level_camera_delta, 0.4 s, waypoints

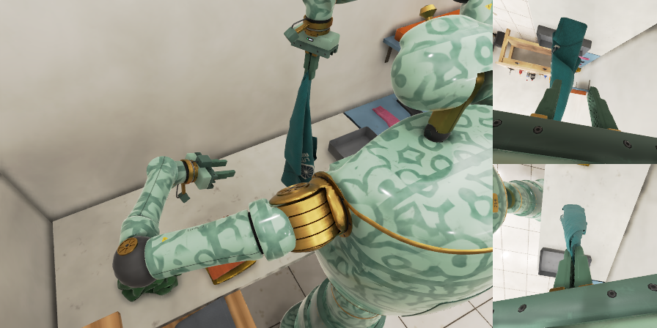R 141 500 755, -5 100 -3, -76 -2 65, 3. L -107 733 627, 73 50 47, -53 -2 85, 40. Base. Camera 1914, -5 75 66, 100 6 0

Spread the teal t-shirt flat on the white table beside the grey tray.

R503499489502475499497 L504497505497511505500 B500500500
